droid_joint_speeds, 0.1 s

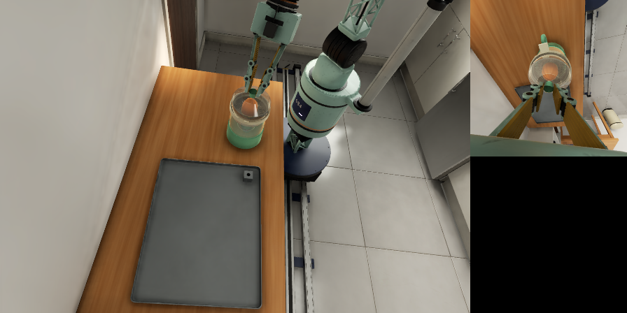R joints -7 1 127 21 33 -46, 587 138 275, 31 23 -92, -61 79 -1, 26. Torso joints 25. Base. Camera 1009 666 903, -32 -42 -85, -88 46 10

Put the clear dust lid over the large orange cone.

[0.09, -0.04, 0.14, 0.36, -0.17, -0.40, 0.90, 0.000, 0.000, 0.000, 0.00]
